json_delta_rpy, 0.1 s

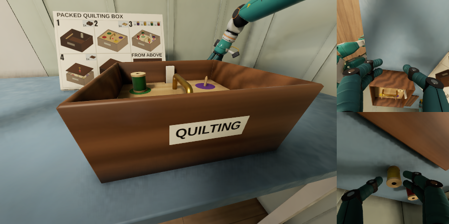R 668 -524 37, 38 13 -92, -32 95 0, 44, tips 0 -31 146, 12 30 147, -12 30 147. L 434 186 190, -5 -26 -97, 99 -16 0, 44, tips 0 31 146, 12 -30 147, -12 -30 147. Base. Head -25 32. Camera 181 -39 160, 77 -37 -52, -43 -90 0

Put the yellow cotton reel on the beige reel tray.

{}
